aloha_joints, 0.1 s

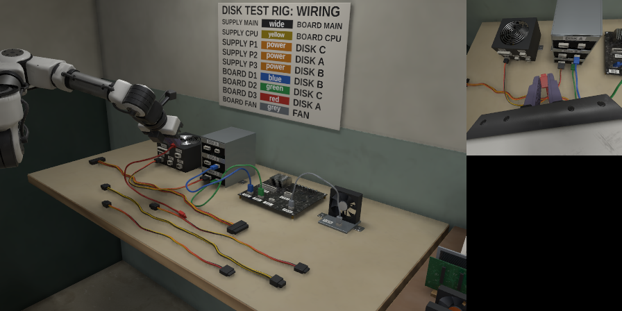R joints -68 106 91 133 -55 -80 83, 733 65 160, 65 28 -71, 39 -92 0, 15. Torso joints 657. Base. Camera 29 -907 549, 66 67 -34, 71 -70 0
[-1.180, 1.849, 1.593, 2.326, -0.962, -1.398, 1.457, 0.13, 0.657, 0.000, 0.000, 0.000]

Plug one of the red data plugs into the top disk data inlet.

[-1.106, 1.829, 1.598, 2.286, -0.943, -1.271, 1.595, 0.00, 0.656, 0.000, 0.000, 0.000]
